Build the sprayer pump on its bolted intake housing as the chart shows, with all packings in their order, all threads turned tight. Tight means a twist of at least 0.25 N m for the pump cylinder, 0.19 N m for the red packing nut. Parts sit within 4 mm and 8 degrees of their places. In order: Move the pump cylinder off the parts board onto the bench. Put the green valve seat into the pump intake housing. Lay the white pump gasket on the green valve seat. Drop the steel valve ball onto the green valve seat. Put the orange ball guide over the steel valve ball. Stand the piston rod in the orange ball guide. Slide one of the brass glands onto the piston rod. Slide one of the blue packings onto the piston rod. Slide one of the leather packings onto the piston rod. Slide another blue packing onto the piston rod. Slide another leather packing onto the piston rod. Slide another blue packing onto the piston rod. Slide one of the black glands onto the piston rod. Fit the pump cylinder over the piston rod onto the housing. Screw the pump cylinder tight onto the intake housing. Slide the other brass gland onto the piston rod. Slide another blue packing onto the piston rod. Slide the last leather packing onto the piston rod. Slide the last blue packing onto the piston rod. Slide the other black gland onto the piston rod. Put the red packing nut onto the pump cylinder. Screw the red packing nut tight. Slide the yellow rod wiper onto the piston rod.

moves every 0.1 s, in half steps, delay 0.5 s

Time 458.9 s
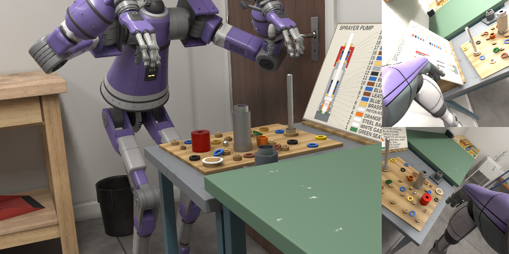C513 R466529588500600500549500413096t515488623i521606624m504606625r487607622e392521624 L568535651500600500451500587096t515512623i521394624m504394625r487393622e570543720

hold
Rm500498500
Ri498500500m500481499r500489501
Ri496500500m500456485r500458494
Ri495500500m502445462r502436467
Rm502458456r503449447
Ri498500500m502482468r502477457
Rr501496478
Rm500499494r500499493
Ri500499500m500500496r500500495 Lm500501500r500501500
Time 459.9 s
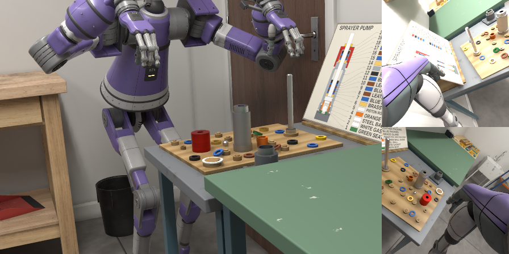C513 R466529588500600500549500413081t515488623i517606624m504562610r488563614e392521624 L568535651500600500451500587096t515512623i521394624m504394625r487393622e570543720

Rt500506501i500494501 L492510502t500494501i500506501m500506500r500506500e502502510
Rt500511501i499489501m500500498 L480526503t500489501i500511501m500512500r500512500e506504523
Rt500512501i499485498 L464550505t500488501i500512501m500512500r500512500e508506541
Rt500511499i500486492 L450574508t500487500i500512500m500512500r500512500e512506557
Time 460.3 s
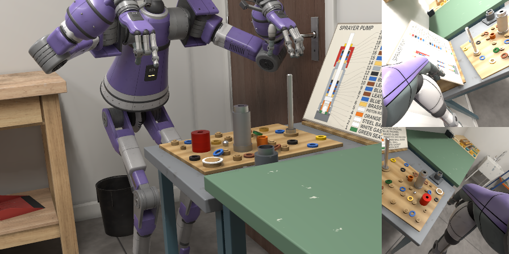C513 R466529588500600500549500413072t515488623i516605624m506544577r490539569e392521624 L568535651500600500451500587096t515512623i521394624m504394625r487393622e570543720

Rt500511493i500487485 L439590511t500488500i500511500m500512500r500512500e513502561
Rt500513485i501489485 L437590511t500488500i500511500m500512500r500512500e503510547
Rt500511484i501490491 L434592510t500487500i500511500m500512500r500512500e487528532
Rt501509489i501497497 L439590511t500489500i500512500m500512500r500512500
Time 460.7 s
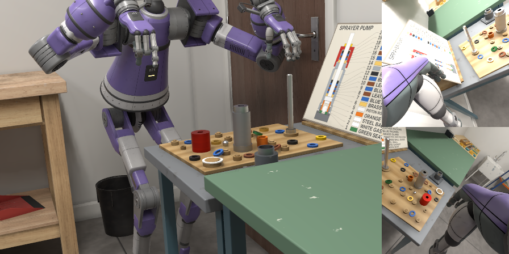C513 R466529588500600500549500413056t515498624i515593625m506544574r490540567e392521624 L564540652500600500451500587082t515502624i521405626m504404625r487404622e571543724

Ri501497499 L437592511t500491500i500506500m500505500r500505500
L441590510500502500500t500498500i500506500m500505500r500505500
Rt500503499i500499500 L448596513t500498500m500503500r500503500
Rt500504499i500496499m500500499r500500499 L457598517t500498499i500504499m500502499
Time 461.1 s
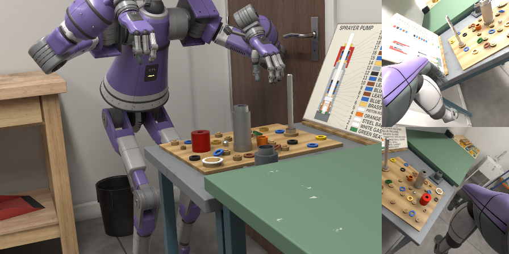C513 R466529588500600500549500413030t516515610i516575608m506544574r490540566e392521624 L549561655500600500451500587049t515485624i521421626m504421625r488421622e572546734

Rt500502499i500499500m501500500 L466602521t501487497i500508498m500504499
Rt500502499i500497499 L477602524t500498500i500501500m500501500
Rt501506499i501494498m500500497r500500497 L484606527t500493499i500503500m500502500
Rt500500501i500501500m499500500r500500501 L488606528t499505502i500496501m500499501
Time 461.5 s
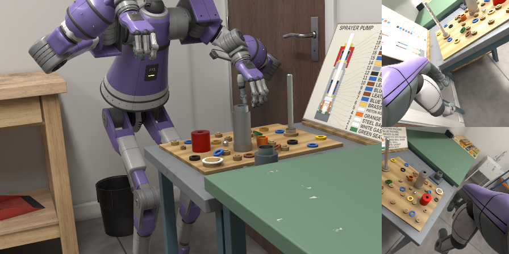C513 R466529588500600500549500413024t516519607i517574608m506544574r490540566e392521624 L538581657500600500452500588037t515480624i521428626m504427625r488427622e565556738

Rt500498501r500500501 L491606531
Rm500500502 L496604536t500505501
L502600543
L508598548i500499500e488498544
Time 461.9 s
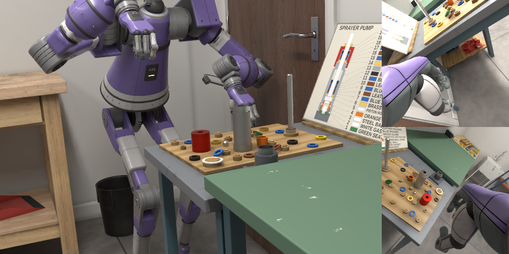C513 R466529588500600500549500413017t517524606i517568606m506544572r490540564e392521624 L533603662500600500452500587027t515473623i521432625m504429625r488428622e559563748

L513594554e492494543
L517590562e493490545
L522586567e492490543
L524584566e489494538
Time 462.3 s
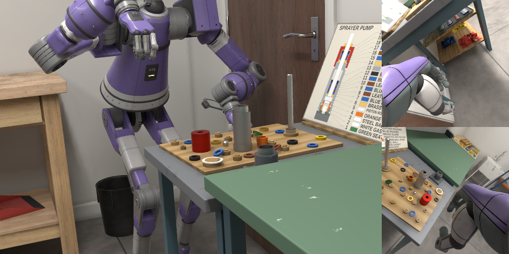C513 R466529588500600500549500413022t516521607i517573607m506544574r490540566e392521624 L533624670500600500452500588034t515478625i521429625m504429626r488428622e555565758

L523586569e485498532
L520584565
L516584566
L510584567
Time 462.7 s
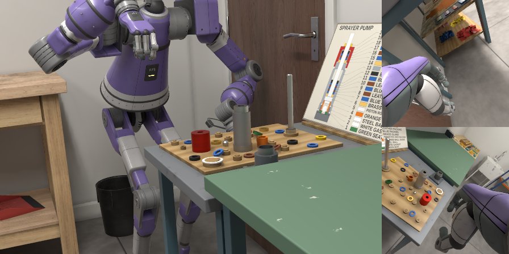C513 R466529588500600500549500413022t516521607i517573607m506544574r490540566e392521624 L536641681500600500452500588034t515478624i521428625m504429626r488428622e553564767

L503582569
L496580569e447524517
L489584573e437528513
L487582571e426532508
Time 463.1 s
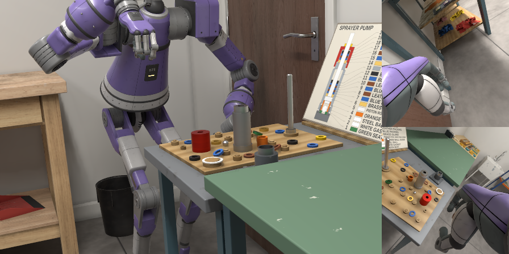C513 R466529588500600500549500413022t516521607i517573607m506544574r490540566e392521624 L540659695500600500452500588034t515478624i521428625m504429626r488428622e549564773

L485582572e433534496
L485582574e460530473
L487572565e481528457
L492550543
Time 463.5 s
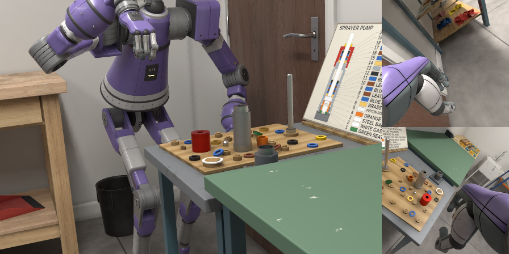C513 R466529588500600500549500413022t516521607i517573607m506544574r490540566e392521624 L540677710500600500452500588034t515478624i521428625m504429626r488428622e538569777

L494532526
L498514511
hold
hold
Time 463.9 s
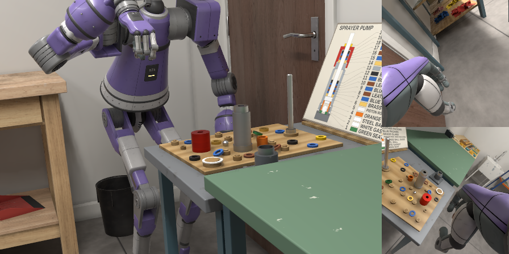C513 R466529588500600500549500413022t516521607i517573607m506544574r490540566e392521624 L537693725500600500452500588034t515478624i521428625m504429626r488428622e528576773

hold
R500494500 L502496500
R500482500e494476501 L503484497e506484499
R500464500e491454504 L503468495e507468496
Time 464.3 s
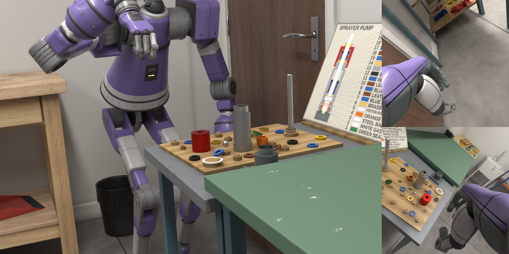C513 R466529588500600500549500413022t516521607i517573607m506544574r490540566e392521624 L536697728500600500452500588034t515478624i521428625m504429626r488428622e527578768

R498450500e491442504 L503452495498500499500e507456502
R500442502e497440503 L501442498e509448518
R500444500498500499500e499444502 L502444500e509450518
R500454500e497452505 L500454498e504456507
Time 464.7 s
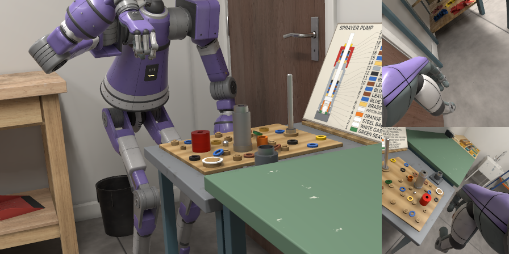C513 R466526588500600500549500413022t516521607i517573607m506544574r490540566e392519624 L537695728500600500452500587034t515478624i521428625m504429626r488428622e527577769

R500460500e497454505 L500460498e500460500
R500458500e497452505 L500458500e500458500
R500458500e497450505 L500456502e499456502
R500458500e498450507 L499456502e499456502
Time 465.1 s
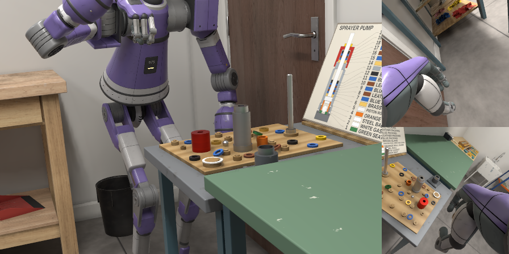C513 R466514588500600499549499413022t516521607i517573607m506544574r490540566e391507625 L537684727501600499451501587034t515478624i521428625m504429626r488428622e529567771

R500464500e496452507 L497462503e495460495
R500480500502500501500e494460510 L496476507502500501500e489470482
R500498498e495480505 L496492507e492486485
hold
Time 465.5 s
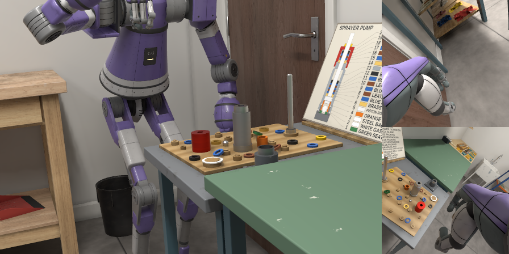C513 R466505588500600499549499413022t516521607i517573607m506544574r490540566e390497626 L537675727501600499451501587034t515478624i521428625m504429626r488428622e529558772

hold
hold
hold
hold
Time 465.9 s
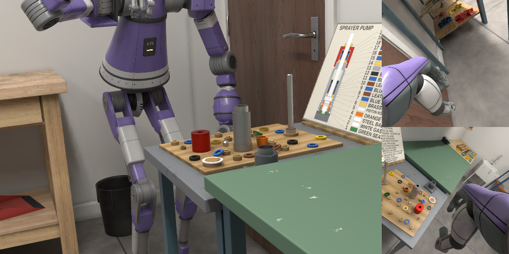C513 R466503588500600500549500413022t516521607i517573607m506544574r490540566e389489627 L536671729500600500451500587034t515478624i521428625m504429626r488428622e528551769

R503500503501500498500
R508504508505500497500
R514510515511500493500
R520514524516500488500e496502501
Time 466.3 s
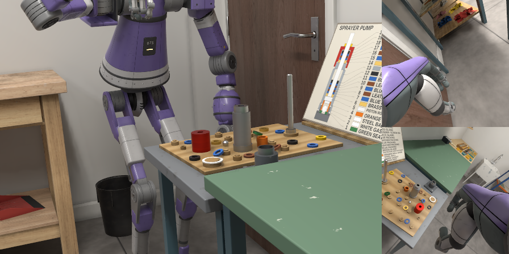C513 R466502588500600500549500413022t516521607i517573607m506544574r490540566e390489627 L536671728500600500451500587034t515478624i521428625m504429626r488428622e528551770

R526516531523498484500e496500501
R532516539528500481500e499504502
R537518549534502479500e499508502
R541518558541504475500e497510503
R542516564549504474500e497512503
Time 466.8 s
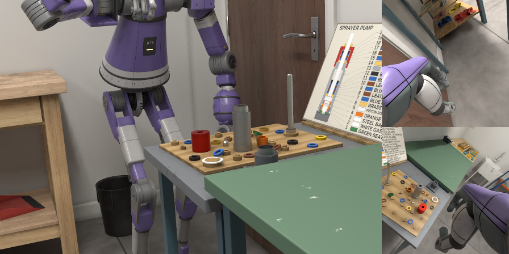C513 R469504592505600507549504413022t516521607i517573607m506544574r490540566e390490627 L536671728500600500451500587034t515478624i521428625m504429626r488428622e528551770

R544506570557506472500e497512503
R545500573563510472500e497512503 L500500500
R543492576572514474500e497514503
R542480578580518474500e497514505
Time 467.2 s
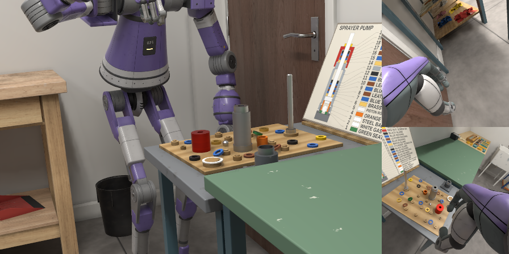C513 R476507601518595527550515415022t516521607i517573607m506544574r490540566e389491628 L536671728500600500451500587034t515478624i521428625m504429626r488428622e528551769

R540468572589520478500e495516505
R538458563596522481500e495516505
R535450549605524484500e495518505
R530442532611526489500e493518506
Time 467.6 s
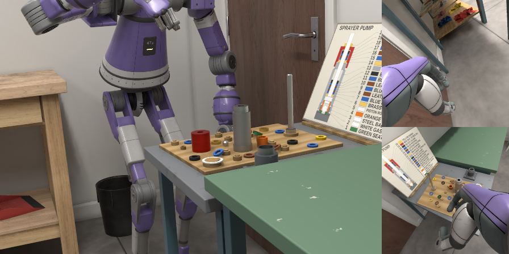C513 R487507619540565564550543425022t516521607i517573607m506544574r490540566e389494628 L536671728500600500451500587034t515478624i521428625m504429626r488428622e528551770

R528442512616528496500e494520508
R525444492624526501500e494520508
R520452471625524504500e494518508
R519464450632524509500e494520508
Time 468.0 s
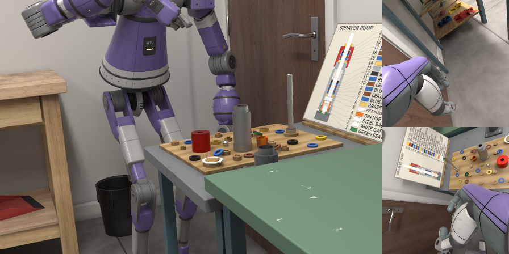C513 R495498632556515582549573453022t516521607i517573607m506544574r490540566e388497629 L536671728500600500451500587034t515478624i521428625m504429626r488428622e528551769

R515478435635522512500e492516508
R512496421637522514500e494514508
R509510409640522515500e488516511
R503526404642524515500e490512509
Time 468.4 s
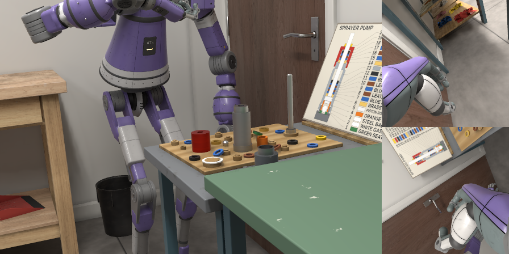C513 R502484632570452553548586515022t516521607i517573607m506544574r490540566e387501631 L536671728500600500451500587034t515478624i521428625m504429626r488428622e528551770

R495538404645526514500e487504507
R487548415644526514500
R482548436633526513500
R477546458621526514500
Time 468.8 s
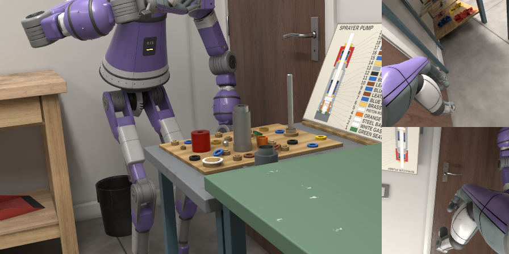C513 R505480614578440482550543575022t516521607i517573607m506544574r490540566e385504632 L536671729500600500451500587034t515478624i521428625m504429626r488428622e528551770

R472546478612526514500
R468544495602524514500
R466546512593524516500
R463542526587522518500
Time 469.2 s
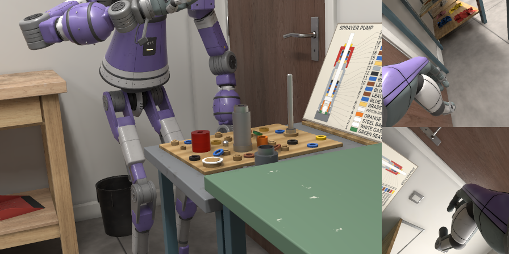C513 R502492592571505430566460564022t516521607i517573607m506544574r490540566e382504634 L536671728500600500451500587034t515478624i521428625m504429626r488428622e528551770

R463540536578520518500
R461536544575520519500
R462532548566520519500
R461526551561518520500
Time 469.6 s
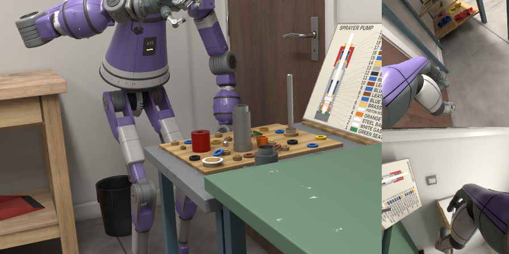C513 R496503591558557442577438515022t516521607i517573607m506544574r490540566e379501635 L536671728500600500451500587034t515478624i521428625m504429626r488428622e528551770

R462522548552516520500e495494503
R464518548546514520500e497498503
R466516545540512519500e496494501
R469512541533510519500e496496501
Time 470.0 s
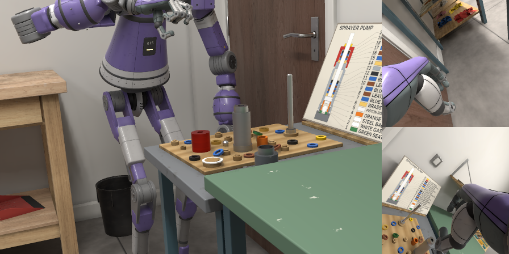C513 R487513602541589480583455467022t516521607i517573607m506544574r490540566e377498635 L536671728500600500451500587034t515478624i521428625m504429626r488428622e528551770

R473506533527508516500
R480504528521506511500
R484506518515506509500
R489502513508504506500
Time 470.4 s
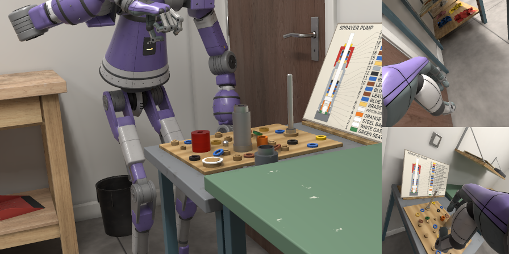C513 R480517612529596506583478448022t516521607i517573607m506544574r490540566e375497636 L536671728500600500451500587034t515478624i521428625m504429626r488428622e528551770

hold
R500500502502500501500
hold
hold
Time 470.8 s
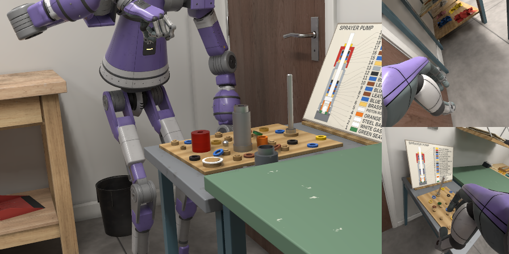C513 R475519619520595522581497441022t516521607i517573607m506544574r490540566e374496637 L536671728500600500451500587034t515478624i521428625m504429626r488428622e528551769

hold
B503499501
B512498504
B525496508
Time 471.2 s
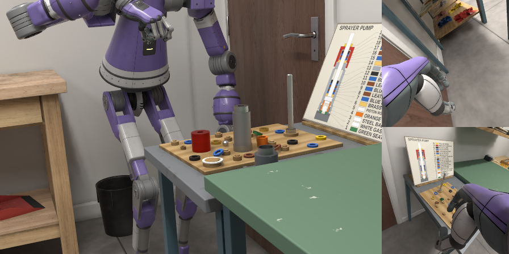C513 R474519621518595525580500440022t516521607i517573607m506544574r490540566e374496636 L536671728500600500451500587034t515478624i521428625m504429626r488428622e528551769

B538494512
B548493515
B556492517
B562491519
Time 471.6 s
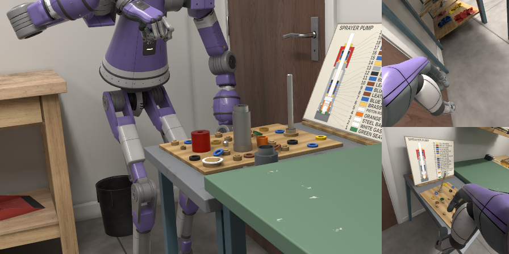C513 R474518620519595525580500440022t516521607i517573607m506544574r490540566e375496634 L537670727500600500451500587034t515478624i521428625m504429626r488428622e528551768

B566490521
R501502496 B566490521
B563491520
B560491519
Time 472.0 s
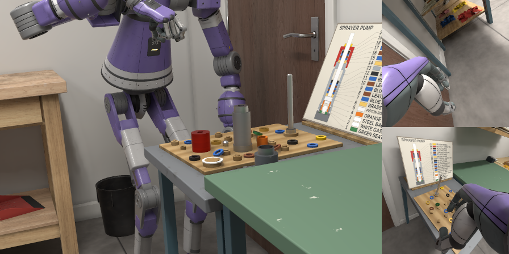C513 R486519603517595526582500443022t516521607i517573607m506544574r490540566e387496614 L544671713500600500448500585034t515478624i521428625m504429626r488428622e534551753

B554492517
B544493514
B533495511
B521497507
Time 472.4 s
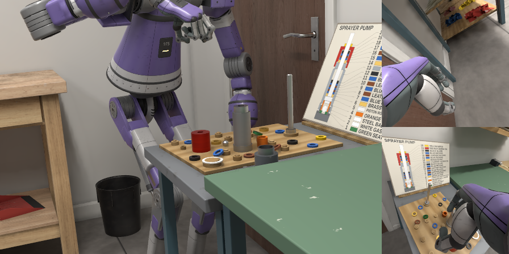C513 R504519579516595527586500448022t516521607i517573607m506544574r490540566e404496584 L556671693500600500443500582034t515478624i521428625m504429626r488428622e543551733

B508499502
hold
hold
hold
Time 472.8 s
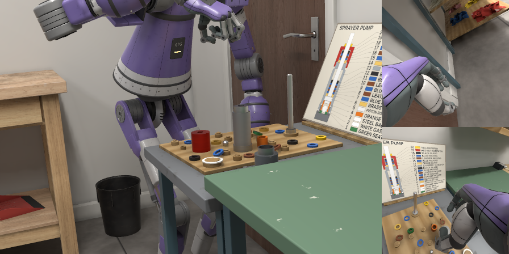C513 R519519562514595528588501452022t516521607i517573607m506544574r490540566e418496564 L565671679500600500439500579034t515478624i521428625m504429626r488428622e550551718

hold
hold
hold
hold
